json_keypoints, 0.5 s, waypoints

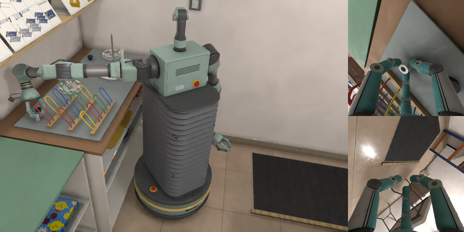R -90 -395 356, -62 -54 -57, -38 -42 82, 22, tips 0 -19 146, 16 10 147, -16 10 147. L 267 738 798, -50 -1 -87, 76 47 -44, 23, tips 0 18 147, 17 -10 148, -17 -10 147. Base. Camera -1172 782 1781, 67 -43 -60, -51 -86 5
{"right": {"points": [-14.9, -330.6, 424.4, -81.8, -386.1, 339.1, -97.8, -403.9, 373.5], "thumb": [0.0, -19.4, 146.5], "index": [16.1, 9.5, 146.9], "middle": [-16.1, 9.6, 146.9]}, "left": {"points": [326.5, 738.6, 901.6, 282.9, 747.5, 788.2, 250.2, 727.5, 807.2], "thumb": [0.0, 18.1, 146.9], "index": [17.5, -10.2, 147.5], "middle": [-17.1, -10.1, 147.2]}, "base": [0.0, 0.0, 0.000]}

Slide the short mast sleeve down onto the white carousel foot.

{"right": {"points": [-14.9, -330.7, 424.6, -81.7, -386.0, 339.0, -97.9, -404.0, 373.7], "thumb": [0.0, -19.3, 146.4], "index": [16.8, 9.6, 146.8], "middle": [-16.9, 9.7, 146.8]}, "left": {"points": [364.4, 713.0, 927.4, 311.4, 723.3, 819.5, 294.2, 709.4, 829.4], "thumb": [0.0, 13.0, 143.9], "index": [9.4, -6.5, 143.5], "middle": [-9.1, -5.6, 143.0]}}
